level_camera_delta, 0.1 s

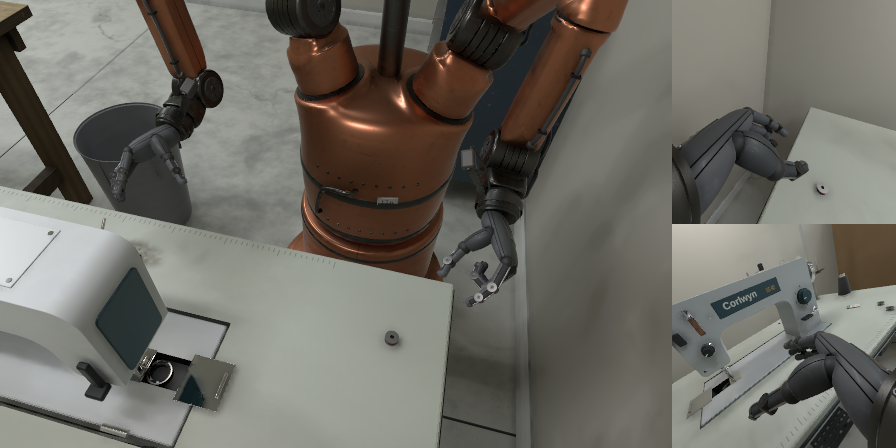R -289 515 530, 29 33 -90, -95 0 -30, 81, tips 13 -10 103, 18 89 104, 3 90 105, -11 90 102. L 178 512 344, -73 50 -46, -49 8 87, 28, tips 13 -12 105, 13 -67 105, 5 -36 62, -9 -34 55. Camera 626, 2 75 66, 100 -2 0

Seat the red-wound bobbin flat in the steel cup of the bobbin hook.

R500500500 L492510495506513487495t500497500i500506500m500500499r501500500
